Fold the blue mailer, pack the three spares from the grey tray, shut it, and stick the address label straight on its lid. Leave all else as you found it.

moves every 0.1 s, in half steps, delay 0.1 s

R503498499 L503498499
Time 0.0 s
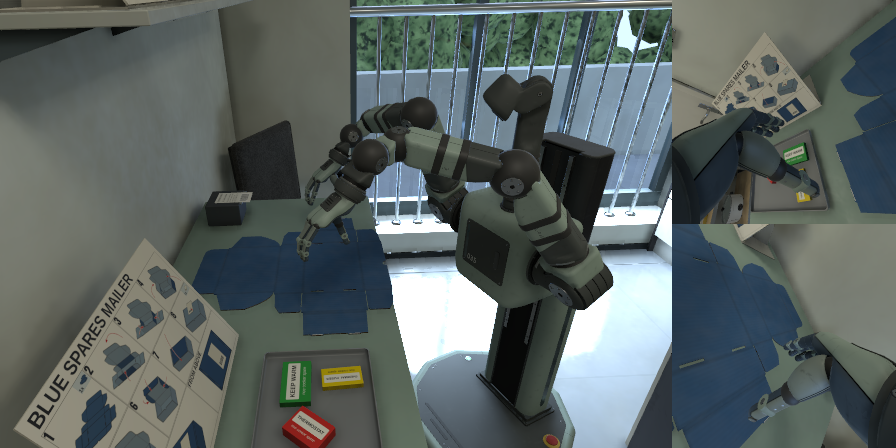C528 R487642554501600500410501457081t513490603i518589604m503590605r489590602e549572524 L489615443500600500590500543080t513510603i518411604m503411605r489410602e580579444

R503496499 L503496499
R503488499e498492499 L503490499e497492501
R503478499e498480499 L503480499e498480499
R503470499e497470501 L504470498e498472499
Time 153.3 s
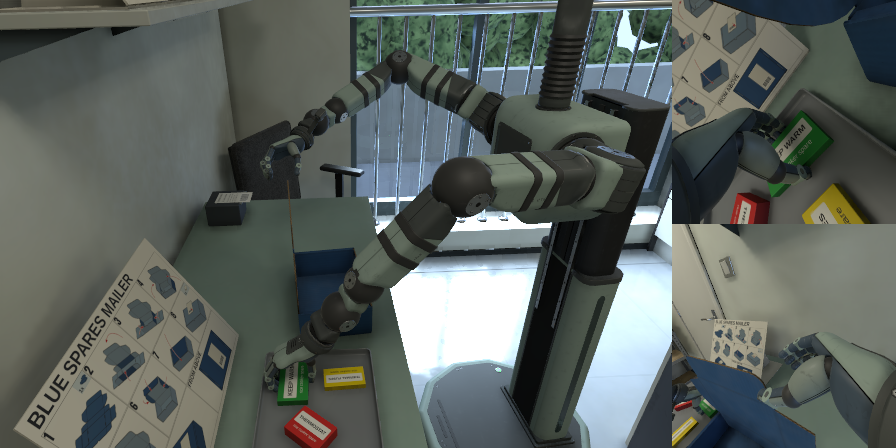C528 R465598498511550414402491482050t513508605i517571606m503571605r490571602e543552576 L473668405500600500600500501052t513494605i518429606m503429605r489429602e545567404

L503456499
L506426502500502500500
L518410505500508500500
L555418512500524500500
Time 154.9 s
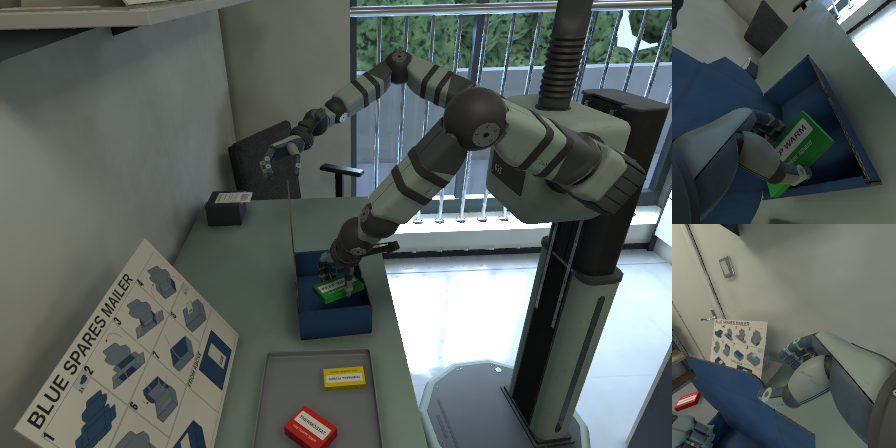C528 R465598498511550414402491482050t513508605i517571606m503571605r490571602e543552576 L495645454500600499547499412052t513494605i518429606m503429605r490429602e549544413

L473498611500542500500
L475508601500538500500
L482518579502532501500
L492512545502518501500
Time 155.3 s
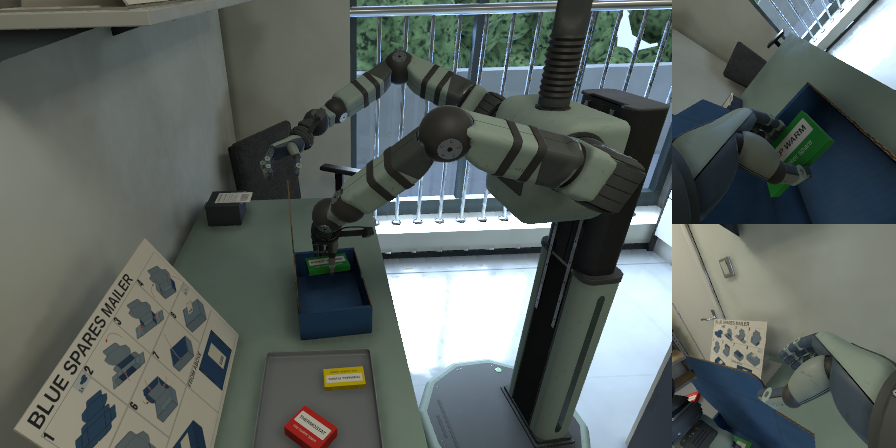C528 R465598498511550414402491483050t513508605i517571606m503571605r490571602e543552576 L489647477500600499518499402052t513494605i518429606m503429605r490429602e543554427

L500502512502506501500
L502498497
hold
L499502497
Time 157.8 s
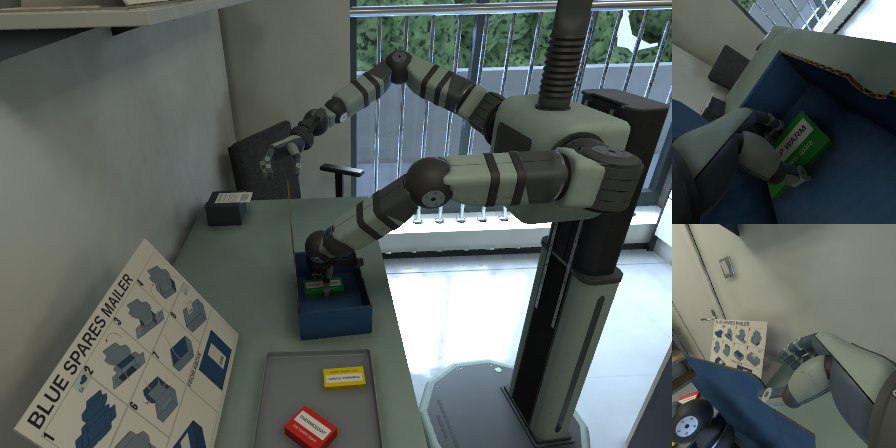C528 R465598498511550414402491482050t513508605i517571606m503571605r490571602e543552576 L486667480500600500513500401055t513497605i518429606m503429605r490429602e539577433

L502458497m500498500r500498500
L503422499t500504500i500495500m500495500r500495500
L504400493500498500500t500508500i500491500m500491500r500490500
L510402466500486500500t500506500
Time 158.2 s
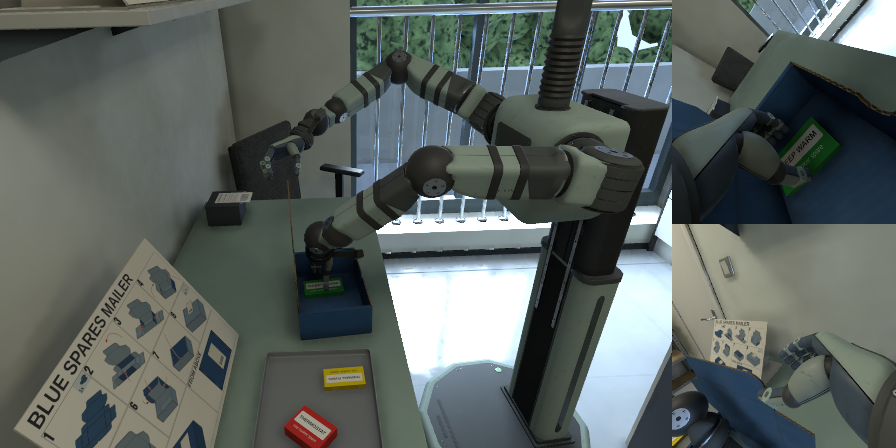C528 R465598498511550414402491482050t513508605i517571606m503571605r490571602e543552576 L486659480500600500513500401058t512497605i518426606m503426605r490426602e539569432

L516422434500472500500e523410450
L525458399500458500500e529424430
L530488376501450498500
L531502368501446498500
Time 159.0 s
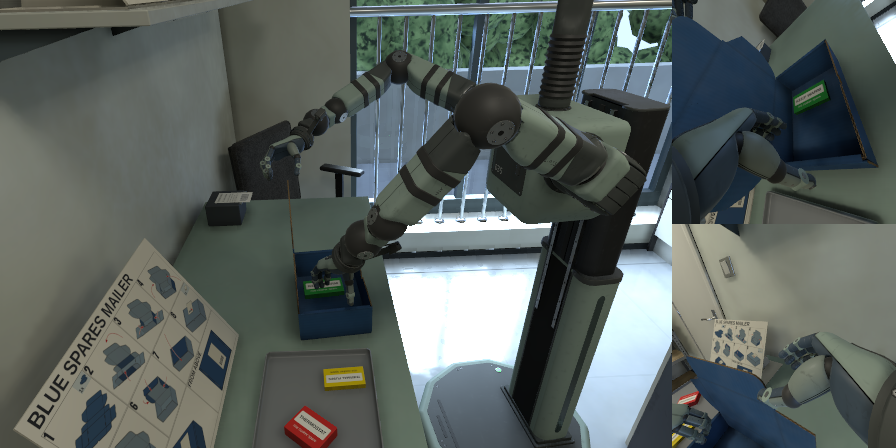C528 R465598498511550414402491482050t513508605i517571606m503571605r490571602e543552576 L496643439500600500568500426072t512503605i518418606m503418605r490418602e553541406

L512502379498436499500
L497502398498434499500
L484502414497434501500
L475502424497432501500
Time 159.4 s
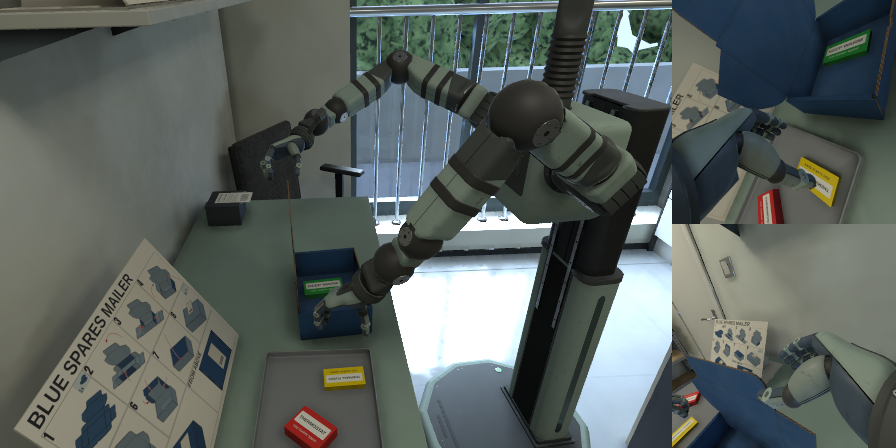C528 R465598498511550414402491482050t513508605i517571606m503571605r490571602e543552576 L498644414500600500593500465072t512503605i518418606m503418605r490418602e560538396

L470502433499432502500
L469502434500432500500
L469502434500434500500e480520513
L469500434499432502500e476524515
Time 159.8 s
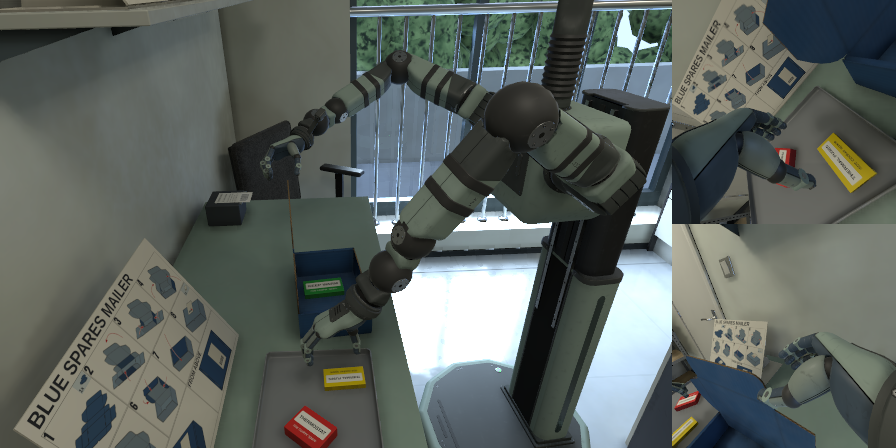C528 R465598498511550414402491482050t513508605i517571606m503571605r490571602e543552576 L492645398500600500599500514072t512503605i518418606m503418605r490418602e558539397

L470502433499432502500
L470510433500432500500
L472522437500436500500
L479548455498452499500
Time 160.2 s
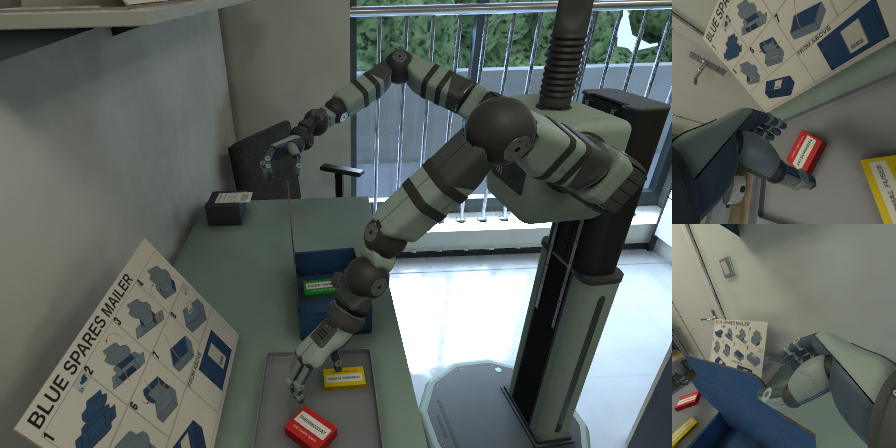C528 R465598498511550414402491482050t513508605i517571606m503571605r490571602e543551576 L485646384500600500580500560072t512503605i518418606m503418605r490418602e553546400

L490570472497470501500
L497552486499486502500
hold
hold
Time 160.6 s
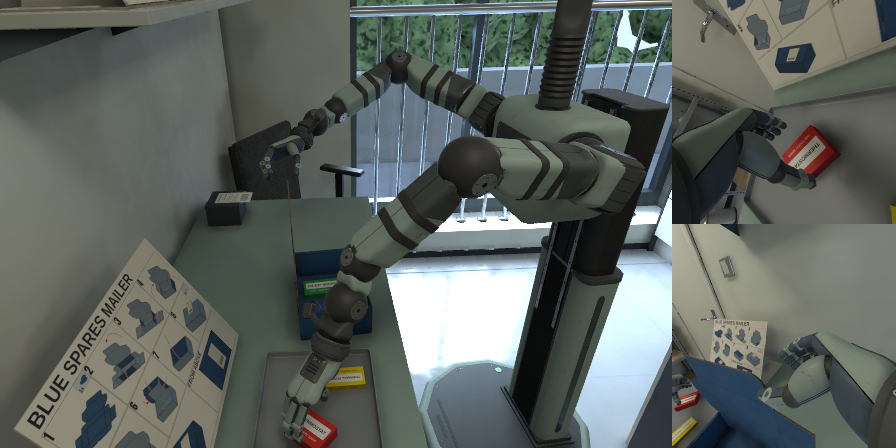C528 R465598498511550414402491482050t513508605i517571606m503571605r490571602e543551576 L481657376500600500562500579072t512503605i518418606m503418605r490418602e546559403

hold
hold
hold
L502500501
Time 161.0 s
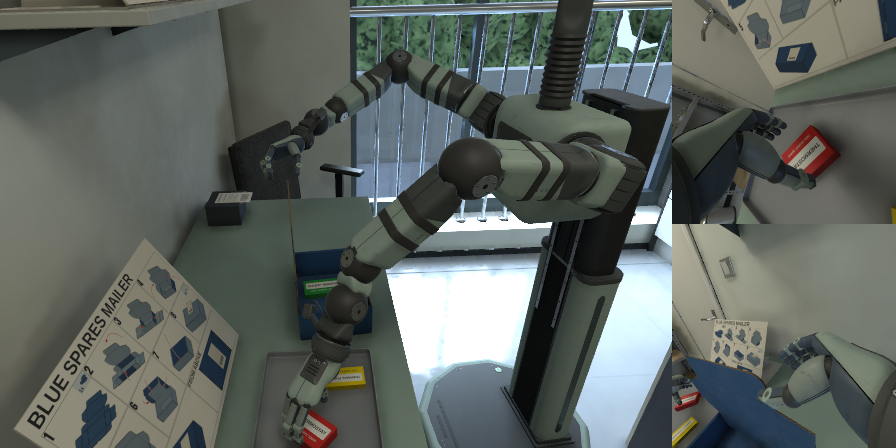C528 R465598498511550414402491483050t513508605i517571606m503571605r490571602e543551576 L482657376500600500562500579072t512503605i518418606m503418605r490418602e546559403

L502500501
L502500501
hold
hold
L503522502500498500500t500497500i500502500m500504500r500503500
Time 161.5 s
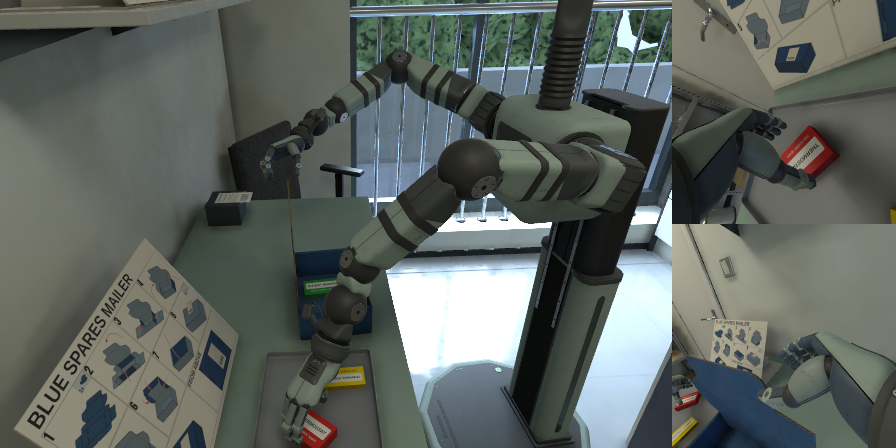C528 R465598498511550414402491482050t513508605i517571606m503571605r490571602e543551576 L481658377500600500562500578072t512503605i518418606m503418605r490418602e546560403

L503544502t500496500i500504500m500505500r500505500
L503548499500498500500t500496500m500505500
L503534499t500496500i500504500m500505500r500505500
L503518499t500496500i500503500m500505500r500505500
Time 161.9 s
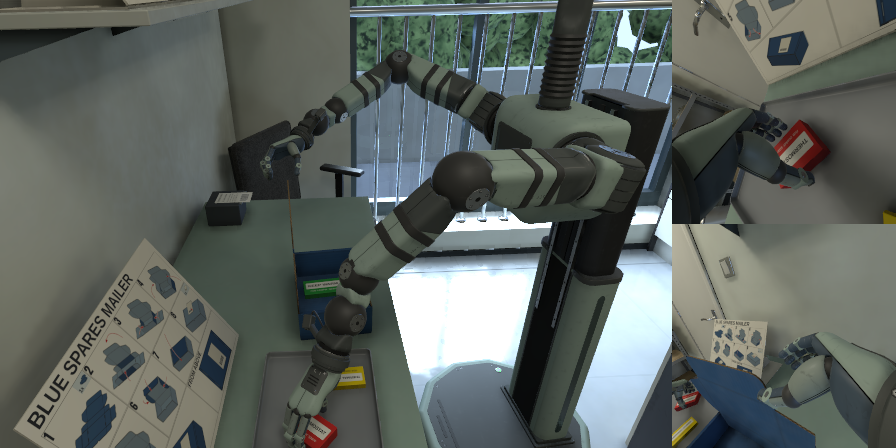C528 R465598498511550414402491482050t513508605i517571606m503571605r490571602e543551576 L481665377500600500561500579065t513500605i518422606m503422605r490422602e544566404

Lt500496500i500504500m500505500r500505500
Lt500496500m500505500r500505500
Lt500496500i500504500m500505500r500505500
Lt500496500i500504500m500505500r500505500
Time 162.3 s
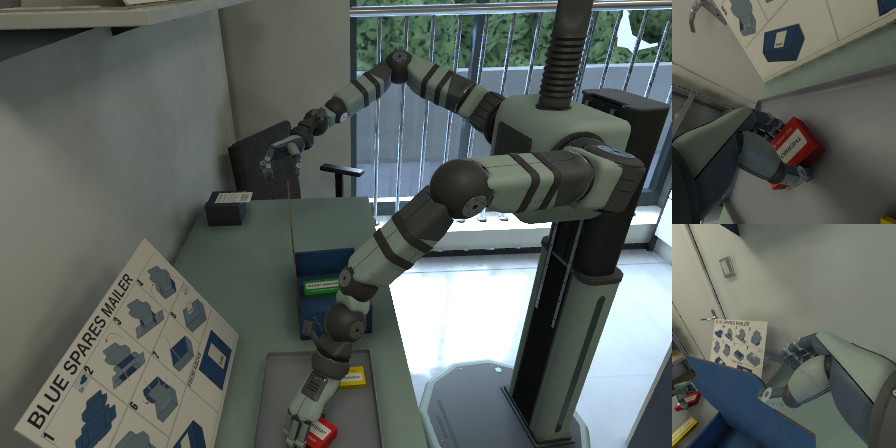C528 R465598498511550414402491482050t513508605i517571606m503571605r490571602e543551576 L481667377500600500561500579056t513495605i518426606m503428605r490427602e544568404

Lt500501500m500499500r500505500
Li500504500m500499500r499500500
Li500504500r500499500
Li500504500
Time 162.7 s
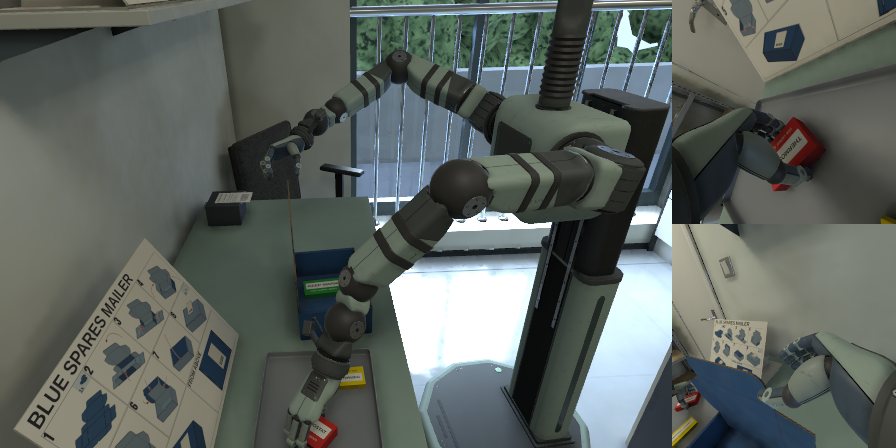C528 R465598498511550414402491482050t513508605i517571606m503571605r490571602e543551576 L481667377500600500561500579054t513496605i518430606m503429605r490431602e544568404

Lt500497500i500500499m500501500r500501500
Lt500491500i500503500m500503500
Lt501485499i500505499m500504499
L502494501t501485499i500508499m500504499r500502500
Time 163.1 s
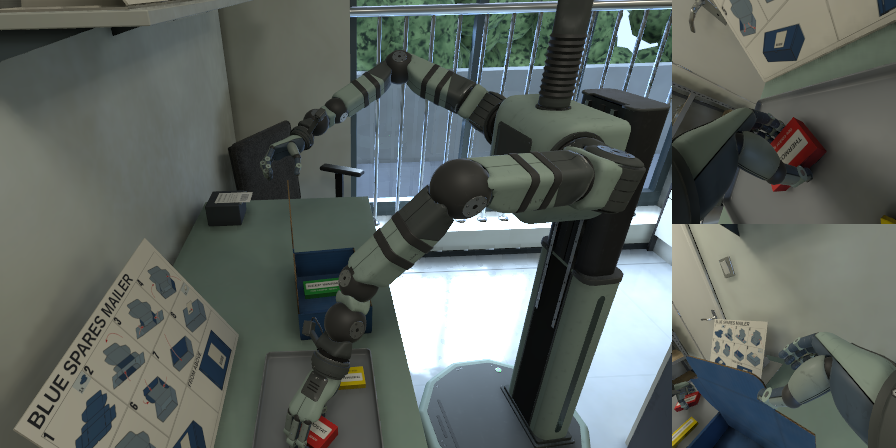C528 R465598498511550414402491482050t513508605i517571606m503571605r490571602e543551576 L481667377500600500561500579053t513495605i518431605m503430605r489430602e544568404

L502476501t500485499i500510499m500505499r500503500
L503450502500502500500m500506499
L507418507500508500500
L514402519500520500500
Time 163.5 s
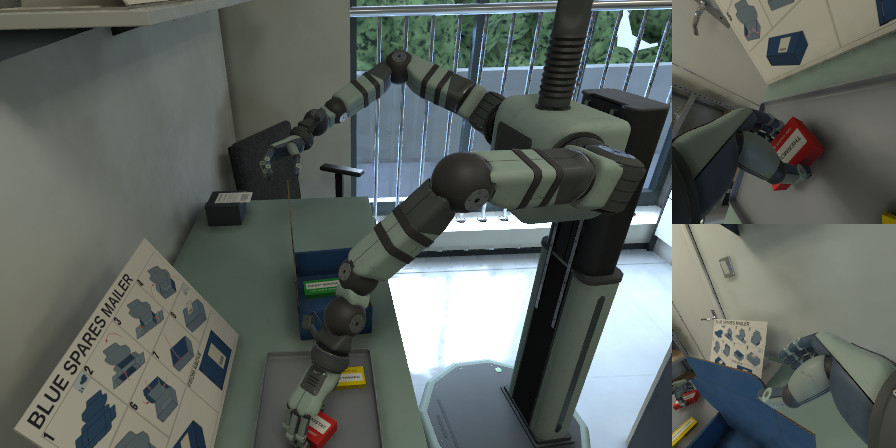C528 R465598498511550414402491482050t513508605i517571606m503571605r490571602e543551576 L481662377500600500561500579050t513493605i518431605m503431605r489431602e545563404

L523420539500540500500
L532456557501558498500
L536482566501568498500
L535492568502570501500
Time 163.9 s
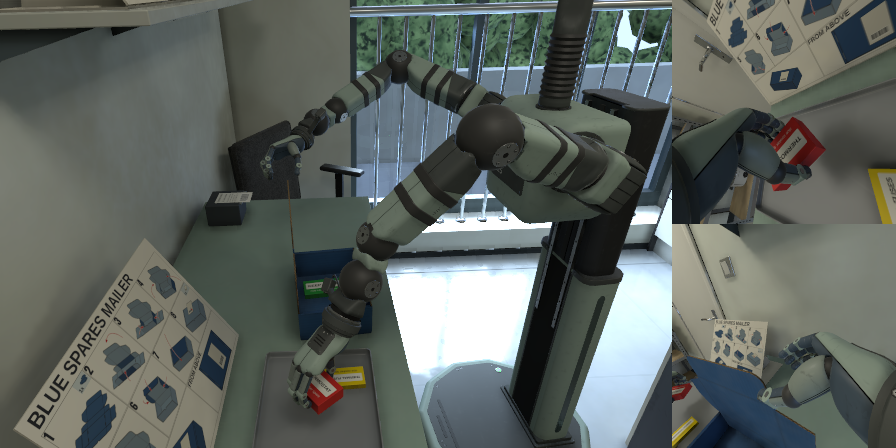C528 R465598498511550414402491482050t513508605i517571606m503571605r490571602e543551576 L486647385500600500581500559049t513494605i518432605m503431605r489431602e552546401

L535494568502570501500
L535494568500570500500
L535494568500570500500
L534494569501570498500
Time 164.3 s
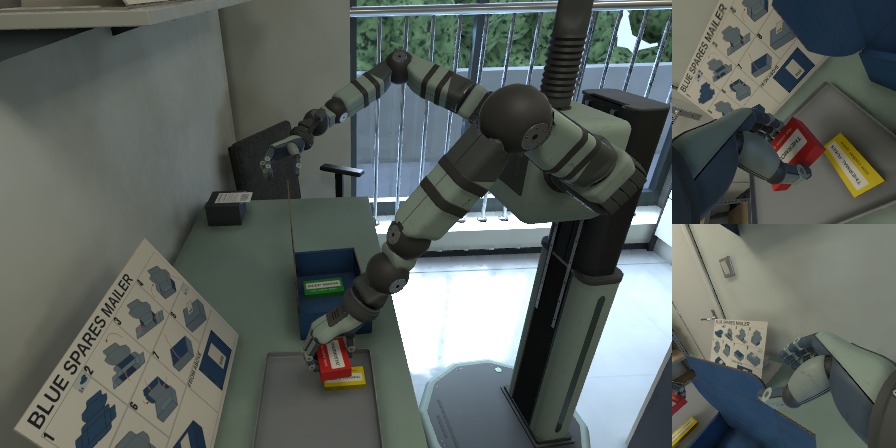C528 R465598498511550414402491482050t513508605i517571606m503571605r490571602e543552576 L493646400500600500599500511049t513494605i518432605m503431605r489431602e558539397

L531494573501570498500e505502489
L523494575500570500500
L512496581502570501500
L502496589503570499500
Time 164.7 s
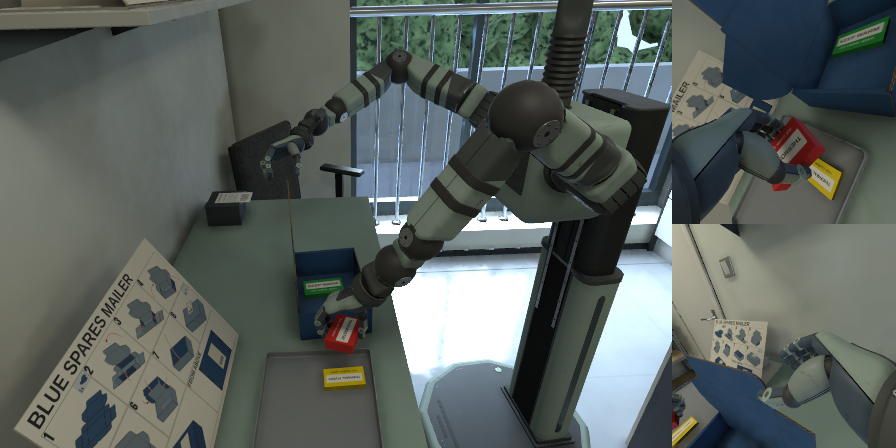C528 R465598498511550414402491482050t513508605i517571606m503571605r490571602e543551576 L498645415500600499592500460049t513494605i518432605m503431605r489431602e559538396

L492498597501570498500
L483498603500570500500
L479498606500570500500
L480500604500568500500
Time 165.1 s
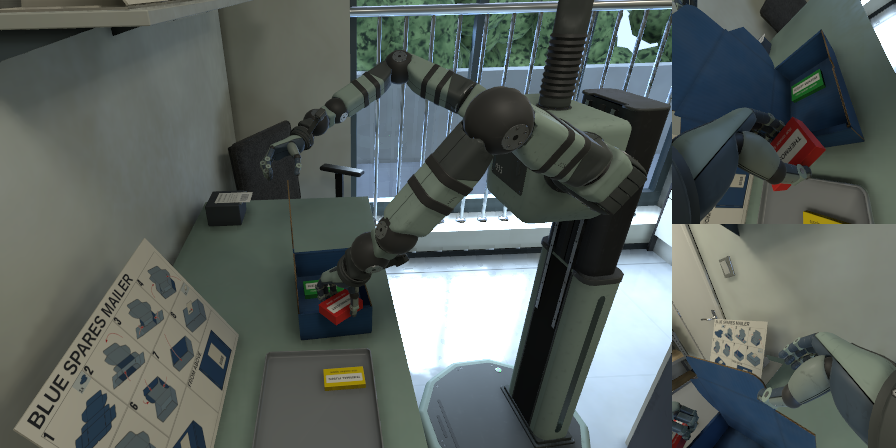C528 R465598498511550414402491482050t513508605i517571606m503571605r490571602e543551576 L496644436500600500560500420049t513494605i518432605m503431605r489431602e553542404

L482510593502562501500
L485518578502552501500
L492514545500530500500
L499504513500510500500
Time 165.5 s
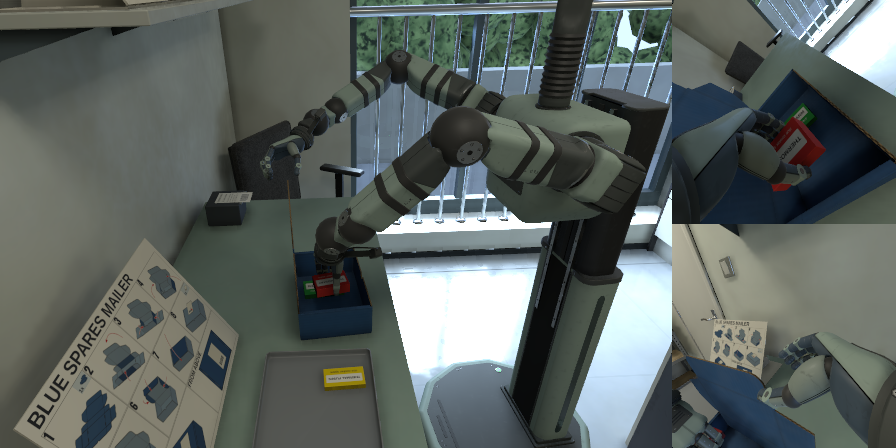C528 R465598498511550414402491483050t513508605i517571606m503571605r490571602e543551576 L492647456500600500517500401049t513494605i518432605m503431605r489431602e544553416

hold
hold
hold
L503498499
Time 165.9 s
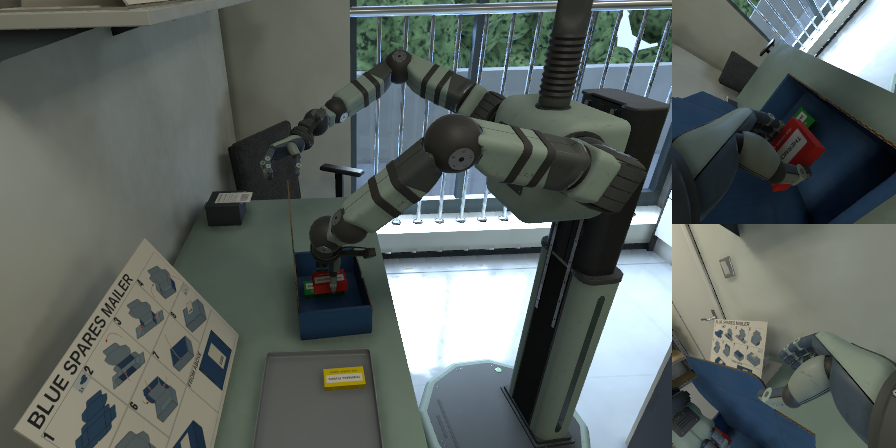C528 R465598498511550414402491482050t513508605i517571606m503571605r490571602e543551576 L491647458500600500512500401049t513494605i518432605m503431605r489431602e543555418

L498514499
L492540497t499485499r501503499
L491566496
L495582497
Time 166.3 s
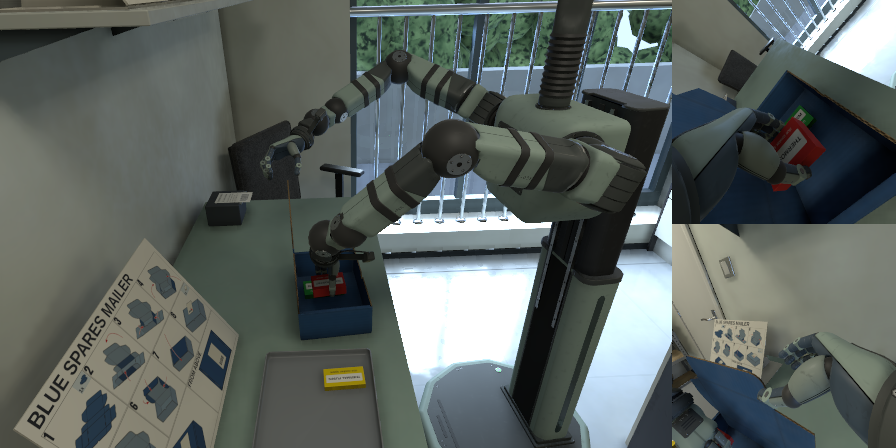C528 R465598498511550414402491482050t513508605i517571606m503571605r490571602e543551576 L490651458500600500513500401049t513494605i518432605m503431605r489431602e542558418

L501574498
L504550498
L503522499
hold
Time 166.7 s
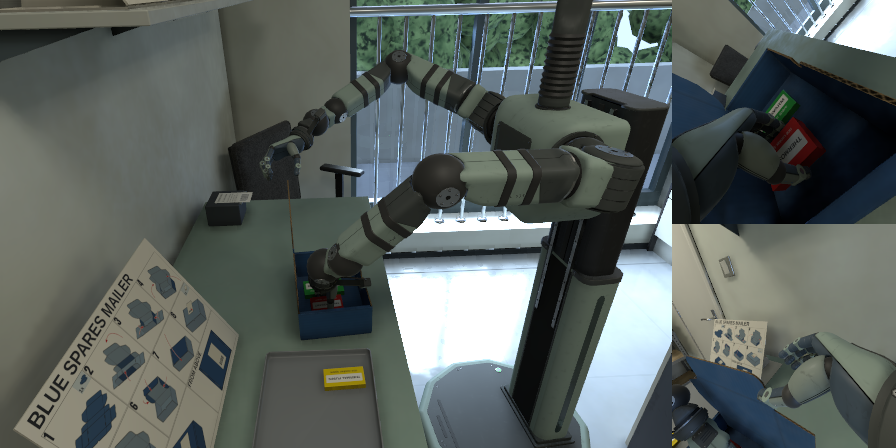C528 R465598498511550414402491482050t513508605i517571606m503571605r490571602e543551576 L489666458501600500513499401049t513494605i518432605m503431605r490432602e540571419

L503498499
hold
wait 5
L504496498t500492500i499505500m500502500r500501500
Lt499500500i500501500m500501500r500501500
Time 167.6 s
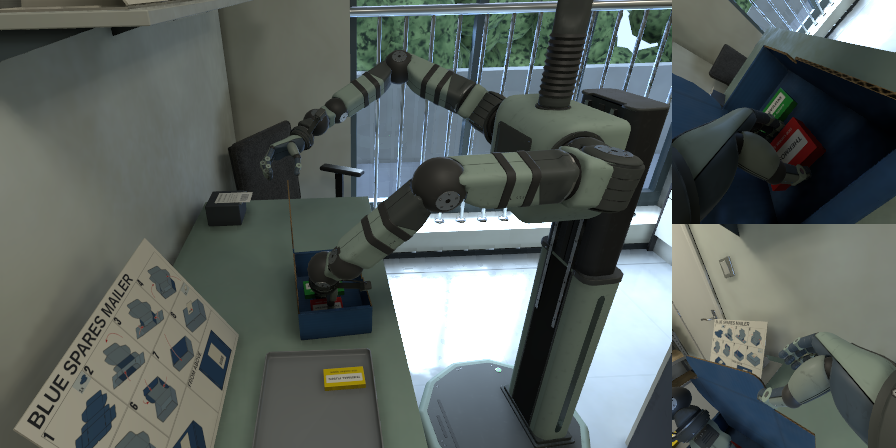C528 R465598498511550414402491482050t513508605i517571606m503571605r490571602e543551576 L489667458500600500513499401049t513494605i518432605m503431605r490432602e540572419

Lt500501500i500499500m500499500r500499500
L503496499m500499500
L503480499t501500500i500499500m500498500r500498500
L503458499i500498500r500498500
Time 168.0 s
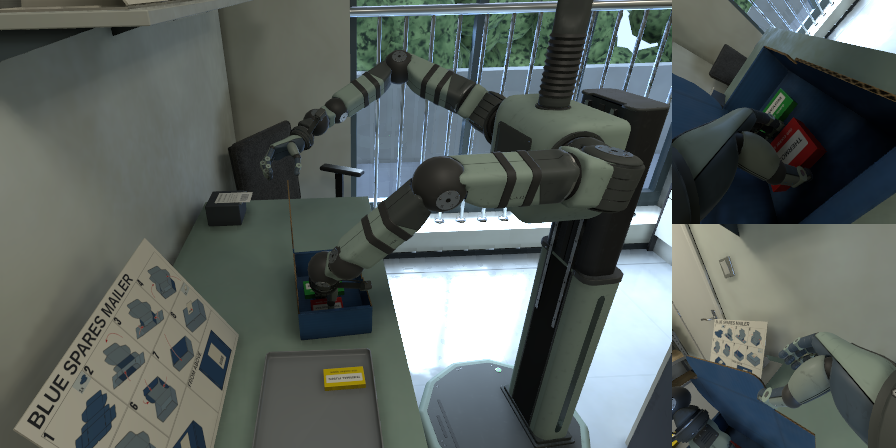C528 R465598498511550414402491482050t513508605i517571606m503571605r490571602e543551576 L490667458500600500513500401053t513496605i518431605m503430605r490431602e540572419

L501424498t500504500i500494500m500495500r500495500
L504400493t499505500i500492500m500494500r500493500
L512402467t499503500i500495500
L524426434t500499500
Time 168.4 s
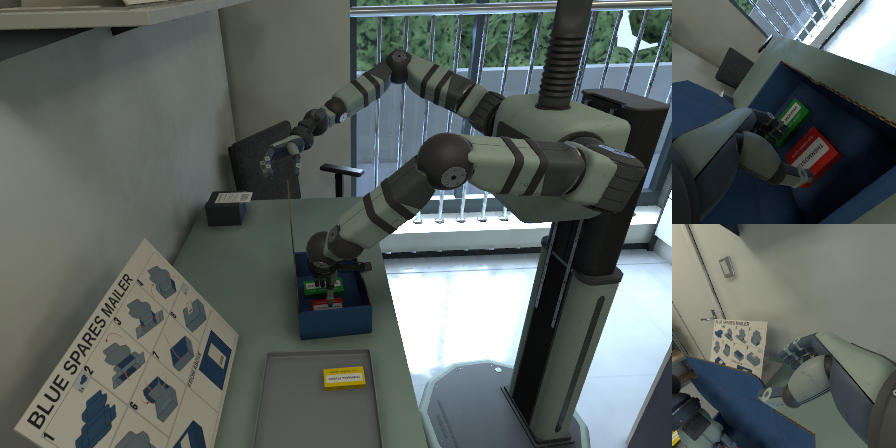C528 R465598498511550414402491482050t513508605i517571606m503571605r490571602e543551576 L489652457500600500513500401060t513499605i518425605m503426605r490426602e542560418

L531464401500502500500
L536494378
L536510368501504498500
L529512366501504498500
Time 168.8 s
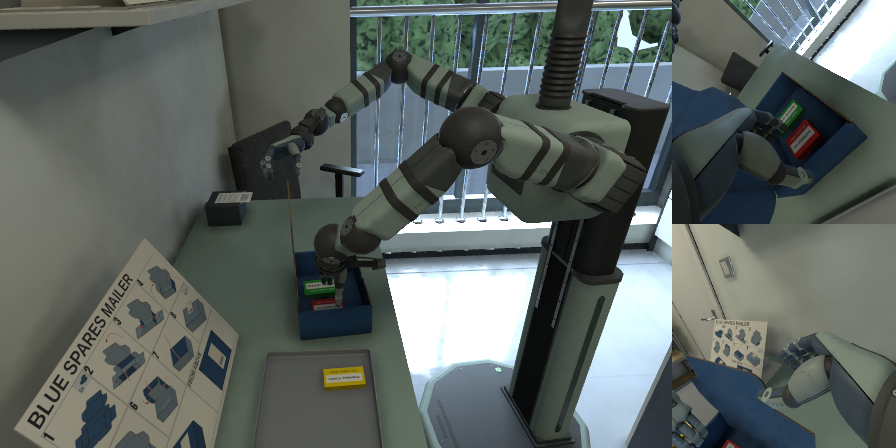C528 R465598498511550414402491482050t513508605i517571606m503571605r490571602e543551576 L495643439500600500512500401062t513498605i518423605m503424605r490423602e548550408

L516520372500504500500
L504534383500506500500
L499558421
L498572458
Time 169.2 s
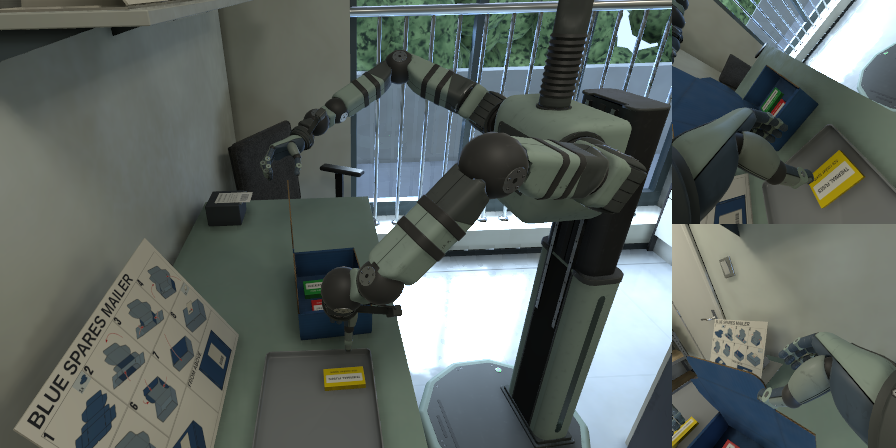C528 R465598498511550414402491482050t513508605i517571606m503571605r490571602e543551576 L499648411500600500508500400062t513498605i518423605m503424605r490423602e551557394

L501552487
hold
hold
hold
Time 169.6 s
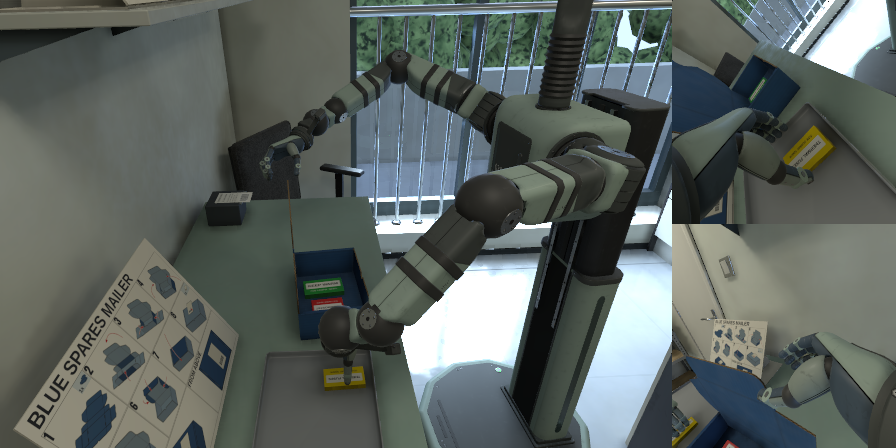C528 R465598498511550414402491482050t513508605i517571606m503571605r490571602e543551576 L498659406500600500508500400062t513498605i518423605m503424605r490423602e551568391

hold
hold
L500500500
L501500503
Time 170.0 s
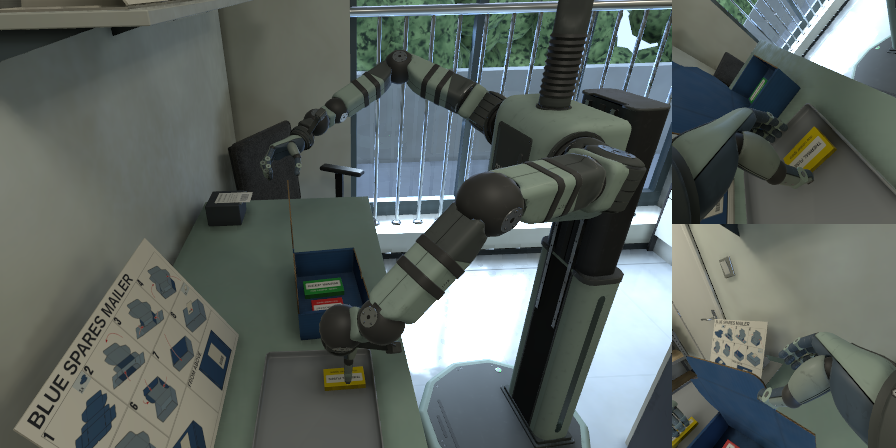C528 R465598498511550414402491482050t513508605i517571606m503571605r490571602e543551576 L498658406500600500508500400062t513498605i518423605m503424605r490423602e551568391

hold
hold
hold
L506518499
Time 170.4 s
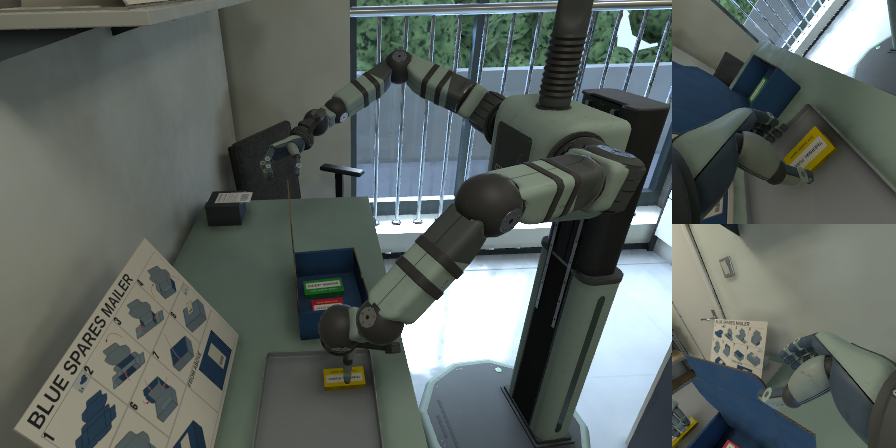C528 R465598498511550414402491482050t513508605i517571606m503571605r490571602e543551576 L498659406500600500508500400062t513498605i518423605m503424605r490423602e550568391

L507536500
L507542500
L503534499
L503522502
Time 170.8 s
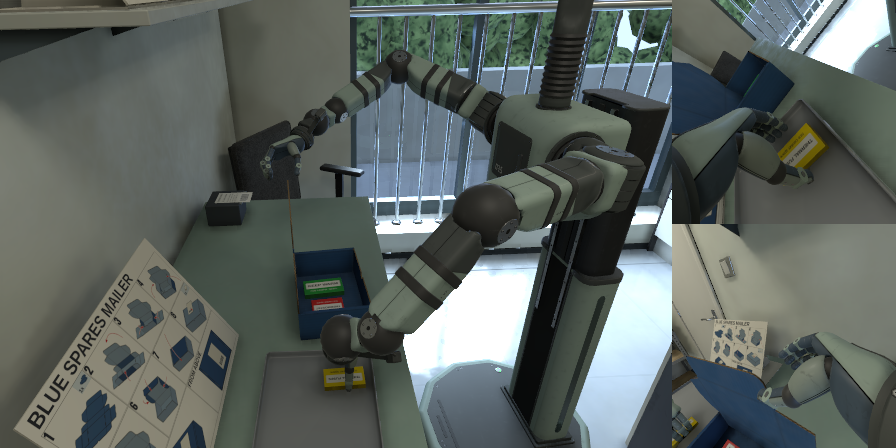C528 R465598498511550414402491482050t513508605i517571606m503571605r490571602e543551576 L499665406500600500508500400062t513498605i518423605m503424605r490423602e550573391

L503508502499500502500
L502500501
hold
hold
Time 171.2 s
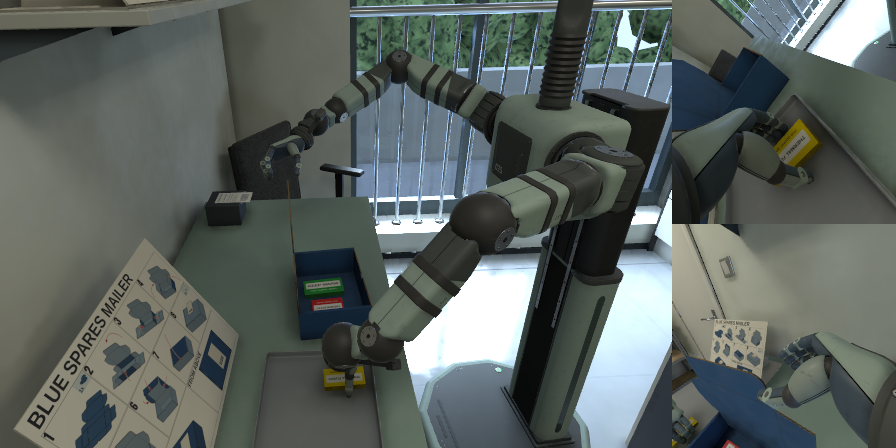C528 R465598498511550414402491482050t513508605i517571606m503571605r490571602e543551576 L499668406500600500508500400062t513498605i518423605m503424605r490423602e550576392

Lt500499500i500502500m500502500r500502500
Lt500495500i500505500m500505500r500506500
Li500505500
Li500505500m500505500r500506500
Lt500496500i500505500m500505500r500505500
Lt500496500i500505500m500505500r500505500
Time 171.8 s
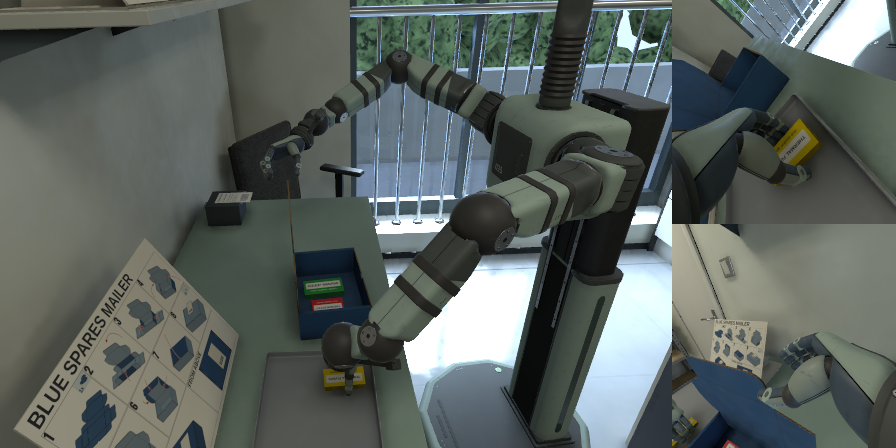C528 R465598498511550414402491482050t513508605i517571606m503571605r490571602e543551576 L499668406500600500508500400053t513494605i518428605m503428605r490429602e550576392

Lt500496500i500505500m500505500r500505500
Lt500496500i500505500m500505500r500505500
Lt500496500i500505500m500505500r500505500
Lt500501500i500505500m500505500r500505500
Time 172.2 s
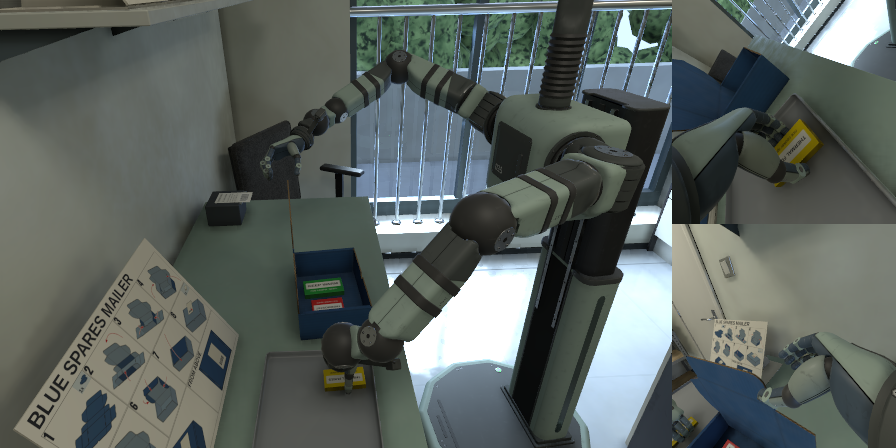C528 R465598498511550414402491482050t513508605i517571606m503571605r490571602e543551576 L499668406500600500508500400044t513490605i518434605m503434605r490434602e550576392

Lt500497500i500501500m501500500r500504500
Lt500491499i500503499m500500499r499500500
Lt500483498i500505499m500501499r499500500
Lt500483498i500506499m500503499r500501500
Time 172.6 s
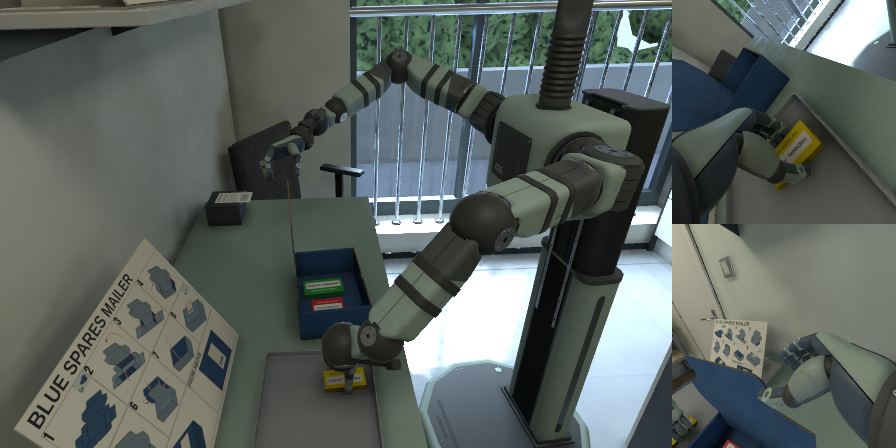C528 R465598498511550414402491482050t513508605i517571606m503571605r490571602e543551576 L499668406500600500508500400042t513491605i518436605m504436605r490438602e550576392

Lt500484498i500508499m500505499
Li499509499m500506499
hold
hold
hold
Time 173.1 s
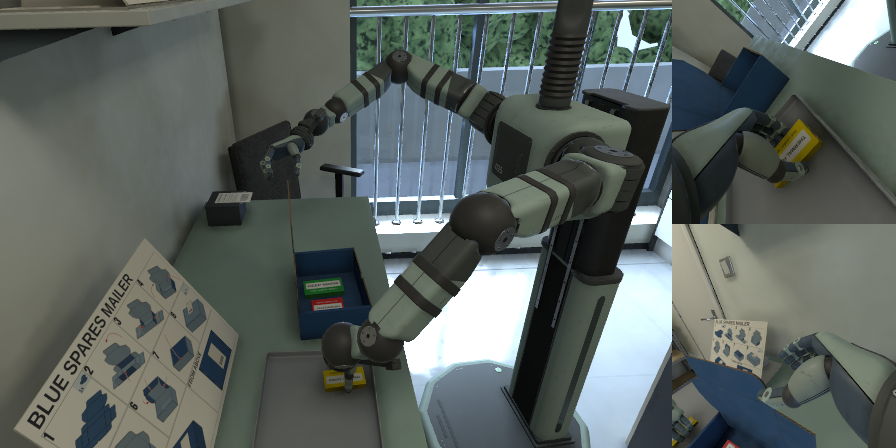C528 R465598498511550414402491482050t513508605i517571606m503571605r490571602e543551576 L499668406500600500508500400040t513488605i517436605m503436605r489436602e550576392

hold
L503478499
L504454500
L503424507
L504406519e512420500
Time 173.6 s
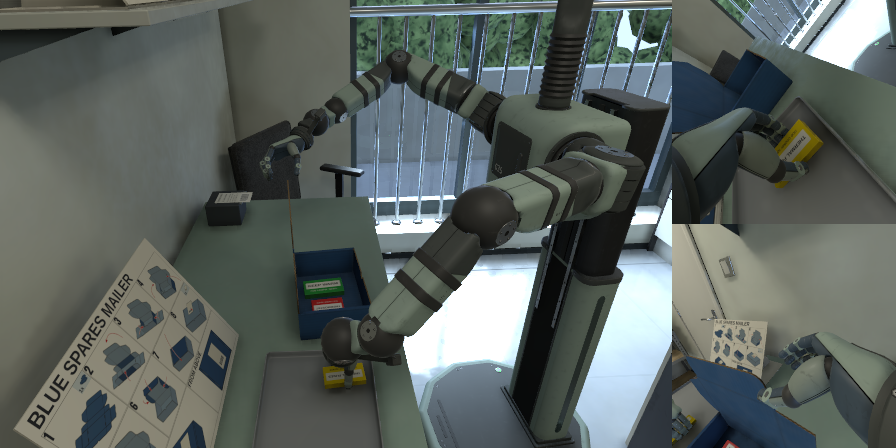C528 R465598498511550414402491482050t513508605i517571606m503571605r490571602e543551576 L499664406500600500508500400039t513488605i517436605m503436605r489437602e550572392

L505414555500498500500e509416520
L507436593500496500500
L501462615501496498500
L493482622501496498500
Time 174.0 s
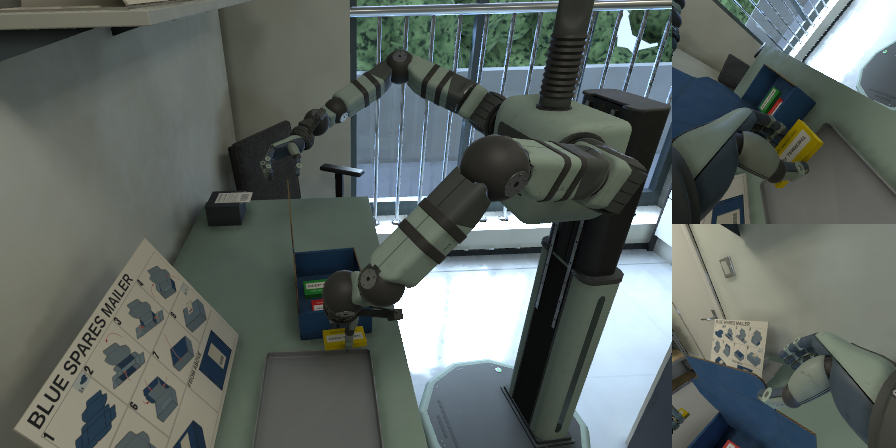C528 R465598498511550414402491482050t513508605i517571606m503571605r490571602e543552576 L499647417499600500509500400039t513488605i517436605m503436605r489437602e551554396

L485496622t499485498r500503499
L481498621
L479500620
L480498618502498501500
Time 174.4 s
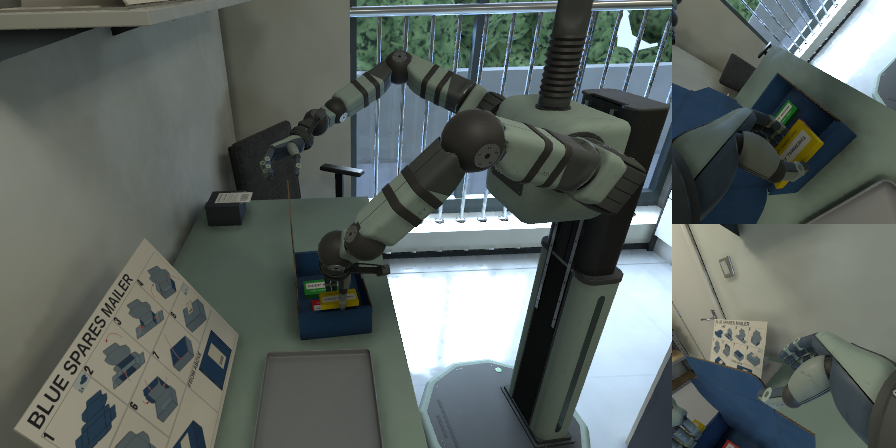C528 R465598498511550414402491482050t513508605i517571606m503571605r490571602e543552576 L496645443501600500511500401039t513489605i517436605m503437605r489437602e547550409

L480500618
L480502616
L481510602
L486518584499498502500
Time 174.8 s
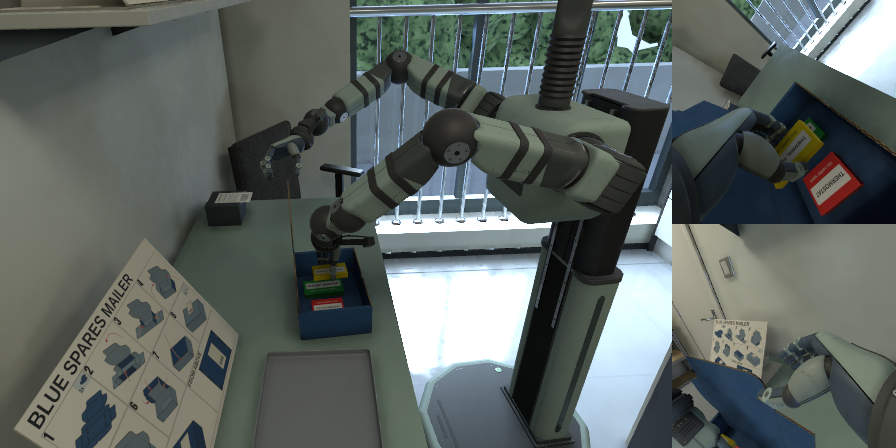C528 R465598498511550414402491482050t513508605i517571606m503571605r490571602e543551576 L491645469500600500512500401039t513489605i517436605m503437605r489437602e543554424

L493514548
L500504514
L502498497502500501500
hold
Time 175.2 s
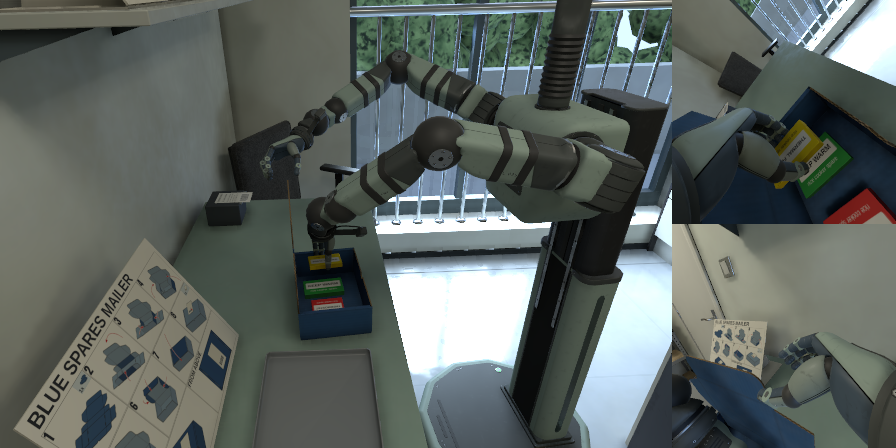C528 R465598498511550414402491483050t513508605i517571606m503571605r490571602e543551576 L488648481500600500513500401039t513489605i517436605m503437605r489437602e541559431

L502502497
L497524498t498485498i501508499m501504500r501502500
L489546498
L492562497
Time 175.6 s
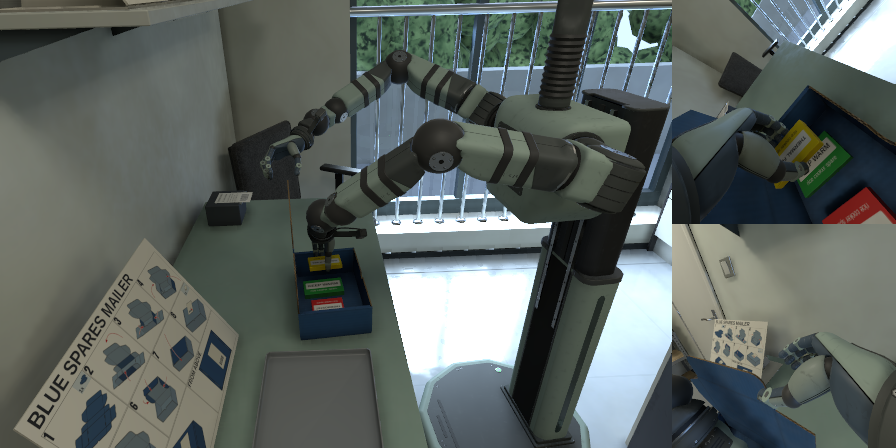C528 R465598498511550414402491482050t513508605i517571606m503571605r490571602e543551576 L488650481500600500513500401040t513489605i517436605m503437605r489437602e541561431

L498564496
L504550498
L506530499
L503512499t501484498
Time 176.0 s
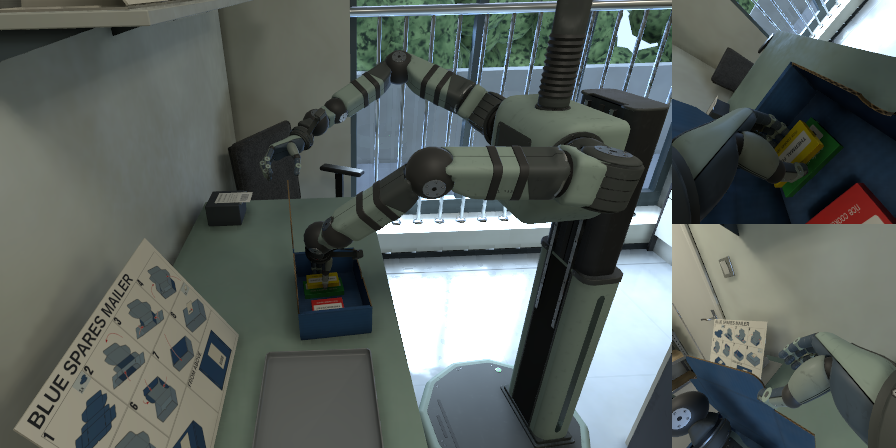C528 R465598498511550414402491482050t513508605i517571606m503571605r490571602e543551576 L487663480500600500513500401040t511489605i518437605m504436606r490436602e539573432

hold
hold
hold
hold
R516510479500506500500t500502500m500498500r500498500 L504498498t501488499i499506499m500503499r500502500
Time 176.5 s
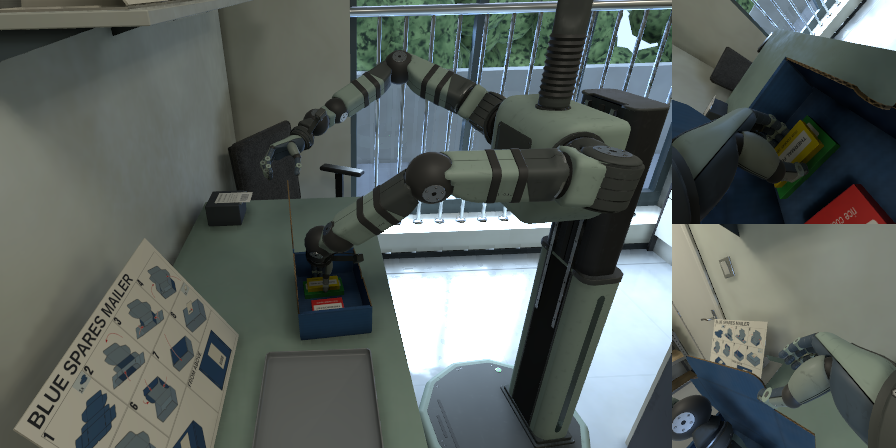C528 R465598498511550414402491482050t513508605i517571606m503571605r490571602e543551576 L486665480500600500513500401040t512489605i518437606m504436606r490436602e539575432

R529520459500510500500t500506500i500497500m500495500r500495500 Lt500496500i500502500m500501500r500501500
R525526447499508502500 Lt500501500i500499500m500499500r500499500
R513526447t500505500i500497500m500495500r500495500 L502496497
R506518466t500504500i500496500m500495500r500495500 L501482498i500499500m500499500r500499500
